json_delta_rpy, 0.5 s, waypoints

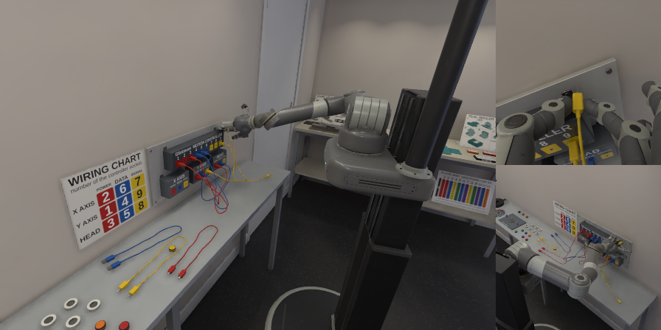R 662 -355 1129, 90 -27 -34, -39 -84 -38, 10, tips 0 -19 176, 30 94 177, 0 15 178, -30 98 175. Base. Camera 250 907 1523, 19 -89 -41, -97 -23 6

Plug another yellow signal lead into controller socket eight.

{"arm": {"position": {"x": -61.5, "y": 35.0, "z": 8.4}, "rotation": {"roll": -9.2, "pitch": 7.6, "yaw": 2.0}, "grip": 0.00, "thumb": {"thumb_x": 0.0, "thumb_y": 30.7, "thumb_z": -16.2}, "index": {"index_x": 0.0, "index_y": 2.3, "index_z": -1.4}, "middle": {"middle_x": 0.0, "middle_y": -44.5, "middle_z": -28.4}, "ring": {"ring_x": 0.0, "ring_y": -1.9, "ring_z": -0.1}}, "base": {"forward": -0.1, "left": 0.0, "turn_left": 0.0}}
